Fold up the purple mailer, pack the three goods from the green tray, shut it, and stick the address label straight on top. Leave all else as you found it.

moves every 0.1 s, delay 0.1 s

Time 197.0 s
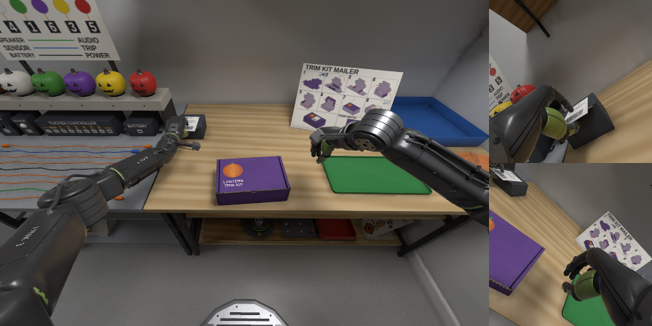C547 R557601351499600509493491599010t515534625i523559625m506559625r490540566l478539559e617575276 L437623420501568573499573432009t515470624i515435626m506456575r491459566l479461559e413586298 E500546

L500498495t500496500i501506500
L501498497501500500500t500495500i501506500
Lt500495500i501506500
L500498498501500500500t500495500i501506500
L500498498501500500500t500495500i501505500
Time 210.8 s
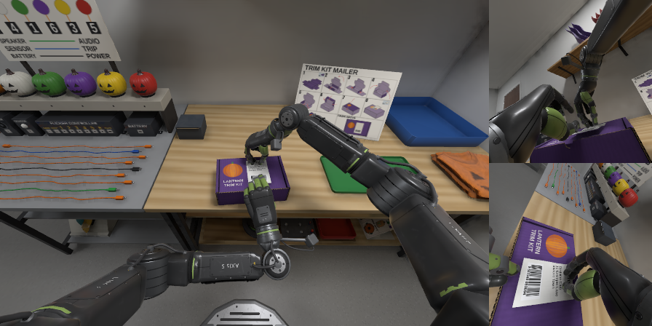C546 R512622367504600499409504540011t515534625i524560626m506560626r490540566l478539559e579582303 L512614337494528596524594474008t516470624i515437625m507457574r490459566l479461559e445621278 E500546

L465494497496500501500
Ri502509502m500503501 L458496506490500504500e458493501
L455498514483499507500e457488503
L456501519479499508500e459486503
Ri502509502m500502501 L461505520479499508500e466486503
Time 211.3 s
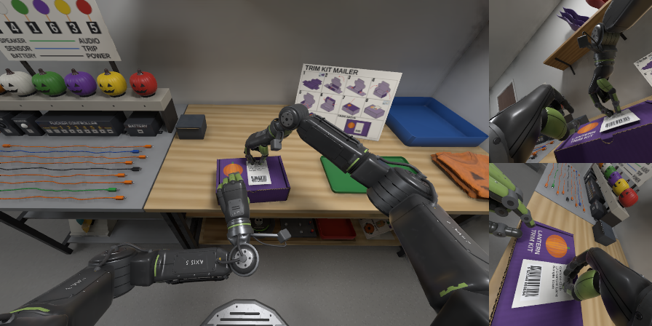C546 R512622367504600499409504540011t515534625i524560626m507561626r490540566l478539559e579582303 L493613339491545589517588456007t516469624i515437625m507457574r490459566l479461559e427619277 E500546

L472509515485499506500
Rm500501501 L484514509491500504500
Ri502510502 L493517504496500502500
L498518501
Rm499501501 L500515499
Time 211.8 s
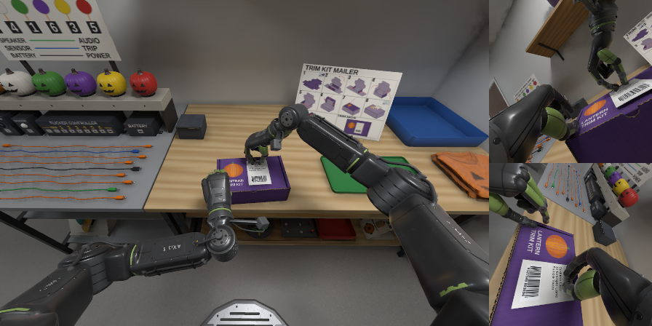C546 R512622367504600499409505540010t515534625i524559626m507560625r490540566l478539559e579582303 L482619344486561578511579440007t516469624i515437625m507457574r490459566l479461559e415615277 E500546

L501511500t499503501
L500509501t499508503
Ri502510502 Lt499511503
Rm500500501 Lt500514504
Lt499517504
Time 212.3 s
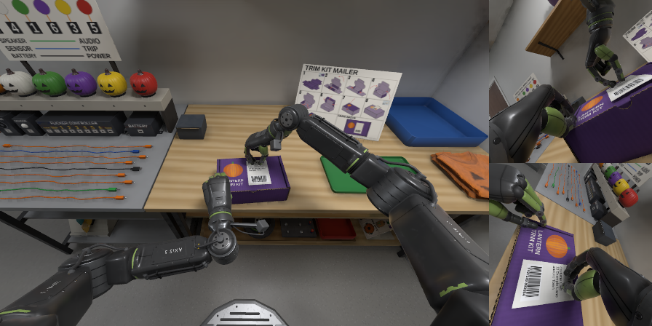C546 R512622367505600499409505540011t515534625i524560625m506560625r490540566l478539559e579582304 L482622344487561578511579440000t515459622i515437625m507457574r490459566l479461559e416616275 E500546

Ri502509502m501500501 Lt499519504
R502511498 L500507502t499521504
R502510497 Lt499523504
R503509492 L500508502t500525504
R503508485 L499509502t500526504
R504508477 Lt500528504
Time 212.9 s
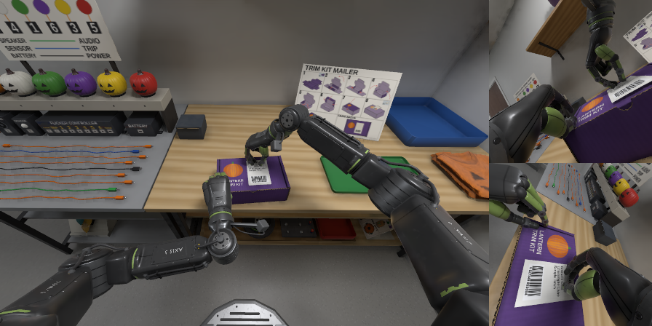C546 R512622365505600499409505541012t515534625i524563626m507560626r490540566l478539559e580582303 L482622344487561578511580441000t515461622i515437625m507457574r490459566l479461559e416616275 E500546

R505509472i501504501 Lt500529504
R506509469i501502501m500500499 Lt500531504
R506510468i501500501m500499499e520504488 L500510501t500532504
R503509471i501499500 Lt500533504
R498509476i501498500 Lt500534504
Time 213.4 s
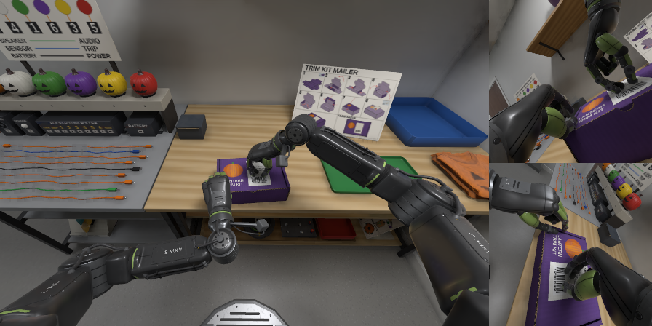C546 R514622351505600499409505541013t515534625i524565627m507560625r490540566l478539559e590585298 L482622344487560579511580441000t515462622i515437625m507457574r490459566l479461559e416616275 E500546

R491509489i501498500
R488508502i501499500 Lt501535503
R490506515
R494505525i502508502 Lt502536502
R497505531m500504502 Lt502537502
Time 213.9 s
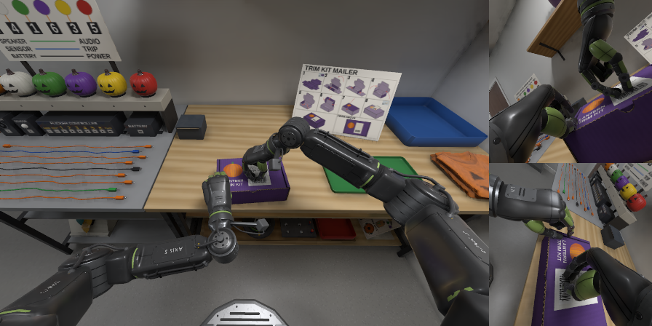C546 R509623351506600498409506540006t515534625i524554624m506556624r490540566l478539559e588585299 L482621344486560579511580441001t515463623i515437625m507457574r490459566l479461559e415616276 E500546

R499505532i501509503 Lt501538502
R502505530i501509503m500505502 Lt501538502
R506505527i501510503m500506502 Lt501539502
R515506520i501510503m500506503
R523507513
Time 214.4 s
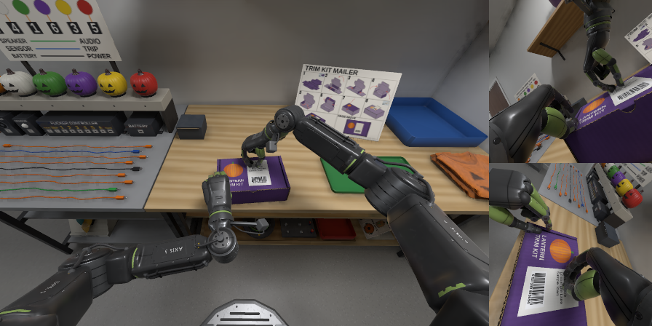C546 R510622365505600497408506540010t515534625i524558625m506560625r490540566l478539559e579582304 L482621344487560579512580441002t516464623i515437625m507457574r490459566l479461559e416616276 E500546

R527508504
R527509496m499500500
R521511485i498496499m500498499 Lt500539501
R514511476i498491498m500497498 Lt499539501
R509511471i498489498e522505487
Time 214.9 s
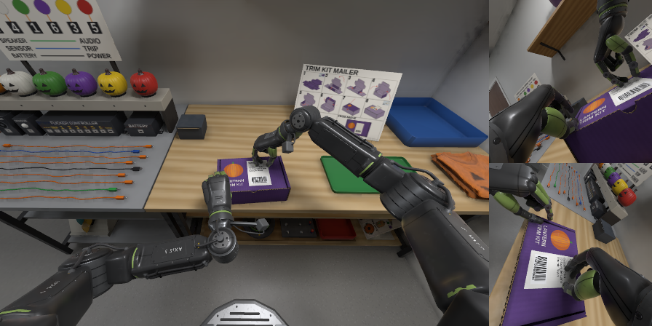C546 R519621363504600499409504540017t515534625i524570628m506562626r490540566l478539559e586583301 L482621344487560579512580441003t516465623i515437625m507457574r490459566l479461559e416616276 E500546

R506511469i499490498e520504487
R505509469i500492498
R504507471
R503501479 L500512500
R502494487i501502501 L500507500
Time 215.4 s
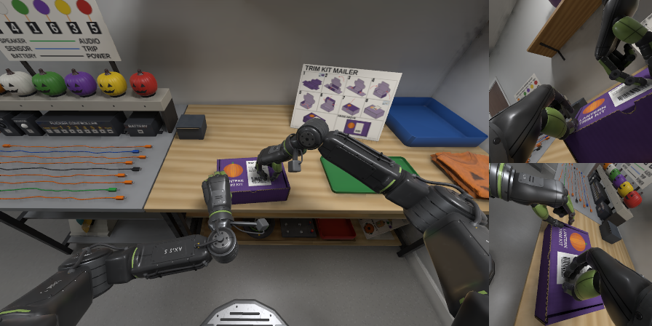C546 R521623348506600499409506541008t515534625i523555624m506559625r490540566l478539559e596585294 L482621344487560579512580441003t515465623i515437625m507457574r490459566l479461559e416616276 E500546

R501486495i500502501m500500501 L500497500e500498504
R500480499i500503501 L501488499t501537501e501496507
R500483499 L501483497t500531500e501496507
R500489498 L501484497t500522499e502496505
L500490497t499510499
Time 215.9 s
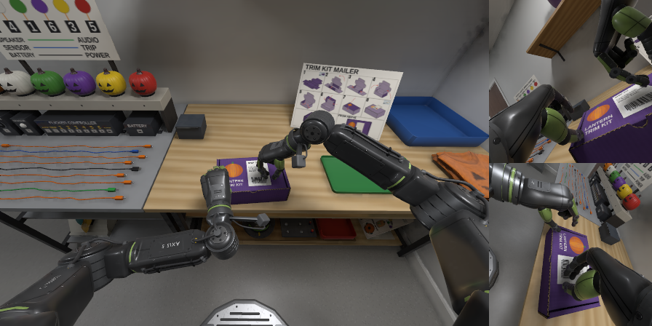C547 R521616345507600497409507540010t515534625i523559625m506559625r490540566l478539559e598582293 L482615344486561578511579440031t516493626i515437625m507457574r490459566l479461559e415614277 E500546

L500496498t499498501
Lt500477501
Lt500473500
Lt500477498
Lt500487498
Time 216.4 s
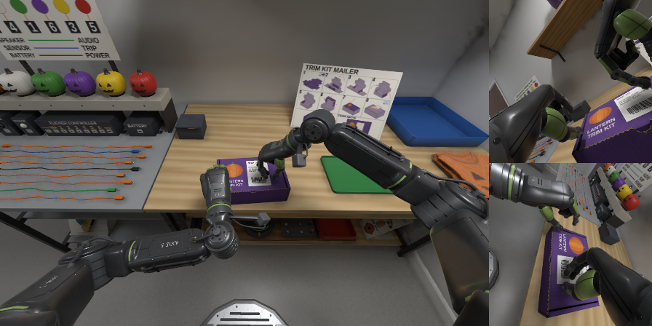C547 R522616345507600497409507540010t515534625i523559625m506559625r490540566l478539559e598582293 L482614343486561578511579440020t515482626i515437625m507457574r490459566l479461559e416614278 E500546

L500499499
L501499499
hold
hold
hold
R509493499501502502500t500488500i500512500m500512500 L493491494t500513500i500487500
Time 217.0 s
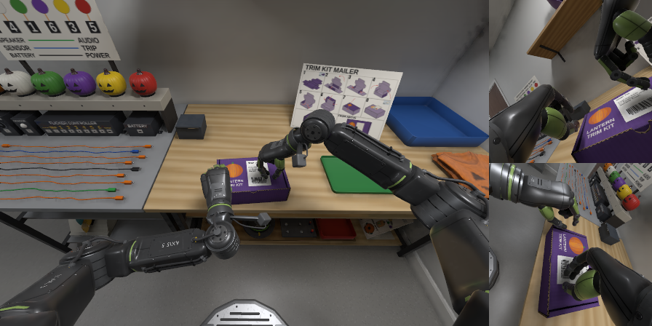C547 R521616345507600497409507540010t515534625i523559625m506559625r490540566l478539559e598582293 L482613343486561578511579440007t515469624i515437625m507457574r490459566l479461559e416614278 E500546

R521486500502506504500t500477500i500520500m500521500 L486482488t500522500i500479500
R535478500504510507500t500477500i500519500 L477472480
R546472499505512509500i500515500m500515500 L471464475e475488496
R551469499506513509500 L471464475t500504500e476488496
R549470500506513509500 L475469478e484497489
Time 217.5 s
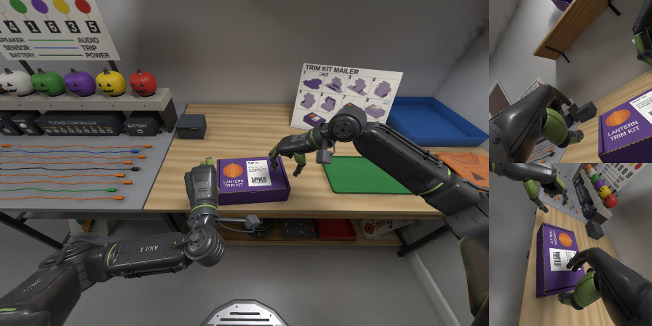C547 R535607345497600503415496552053t515512625i524580626m506580626r490540566l478539559e610580283 L473603336486561578511579440038t515490624i515417625m507457574r490459566l479461559e408611276 E500546

R538477500504510507500 L483480486e492502488
R526483500503507505500 L491490493e497500495
R513491500 Le499499500
R504497500500501501500
hold
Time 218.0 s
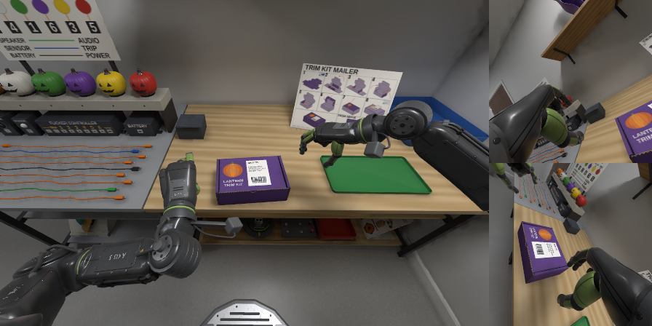C546 R553596346487598512425482564059t515509625i524584626m506584626r490540566l478539559e621575270 L466593330486561578511579440039t515491624i515416625m507457574r490459566l479461559e402610273 E500546

hold
hold
hold
hold
L499499499
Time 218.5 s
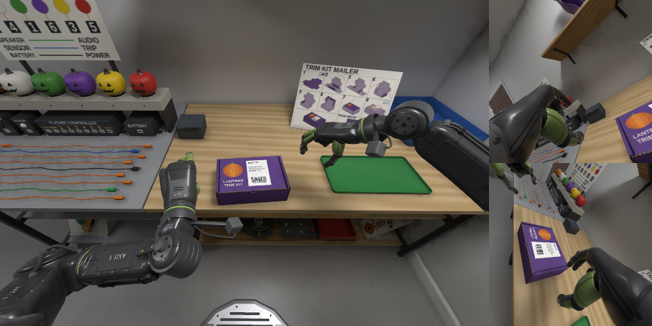C546 R553596346486598511425482564059t515509625i524584626m506584626r490540566l478539559e621575270 L466593330486561578511579440039t515491624i515416625m507457574r490459566l479461559e402610273 E500546

hold
hold
hold
hold
hold
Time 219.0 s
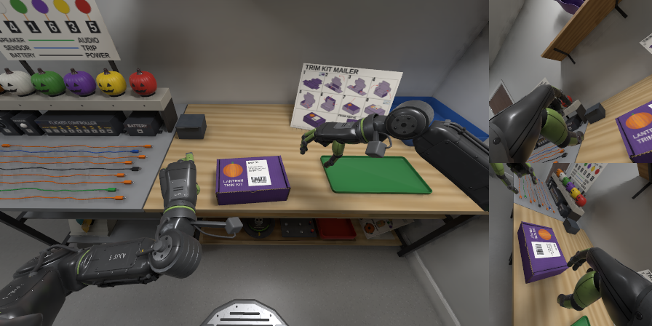C547 R553596346487598511425482564059t515509625i524584626m506584626r490540566l478539559e621575270 L466593330486561578511579440039t515491624i515416625m507457574r490459566l479461559e402610273 E500546

done
